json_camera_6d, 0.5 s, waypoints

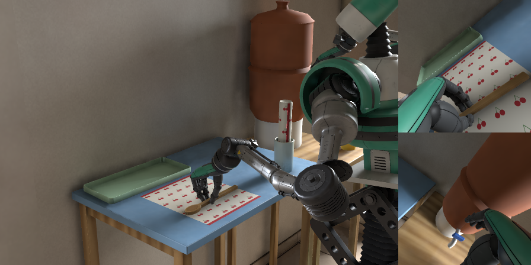R 474 -196 1903, 1 95 31, -71 -21 67, 96, tips 15 -12 123, 21 106 124, 4 106 125, -13 107 122, -28 104 102. L 27 193 1493, -2 94 34, 74 24 -62, 9, tips 15 -33 124, 24 -57 125, 6 -58 126, -10 -43 56, -22 -41 51. Base. Camera 665, -1 -95 -31
{"right": {"position": [0.474, -0.196, 1.903], "rotation": [-0.704, 0.228, -0.673, -0.710, -0.210, 0.672], "gripper": 0.096, "thumb": [0.015, -0.012, 0.123], "index": [0.021, 0.106, 0.124], "middle": [0.004, 0.106, 0.125], "ring": [-0.013, 0.107, 0.122], "little": [-0.028, 0.104, 0.102]}, "left": {"position": [0.027, 0.193, 1.493], "rotation": [0.667, -0.243, 0.704, 0.745, 0.242, -0.622], "gripper": 0.009, "thumb": [0.015, -0.033, 0.124], "index": [0.024, -0.057, 0.125], "middle": [0.006, -0.058, 0.126], "ring": [-0.010, -0.043, 0.056], "little": [-0.022, -0.041, 0.051]}, "base": [0.000, 0.000, 0.000]}

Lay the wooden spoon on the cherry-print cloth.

{"right": {"position": [0.474, -0.196, 1.903], "rotation": [-0.704, 0.228, -0.673, -0.710, -0.210, 0.672], "gripper": 0.096, "thumb": [0.015, -0.012, 0.123], "index": [0.021, 0.106, 0.124], "middle": [0.004, 0.106, 0.125], "ring": [-0.013, 0.107, 0.122], "little": [-0.028, 0.104, 0.102]}, "left": {"position": [0.027, 0.188, 1.491], "rotation": [0.667, -0.242, 0.704, 0.745, 0.242, -0.622], "gripper": 0.013, "thumb": [0.016, -0.031, 0.124], "index": [0.024, -0.060, 0.126], "middle": [0.006, -0.060, 0.126], "ring": [-0.010, -0.042, 0.056], "little": [-0.021, -0.041, 0.051]}, "base": [0.000, 0.000, 0.000]}
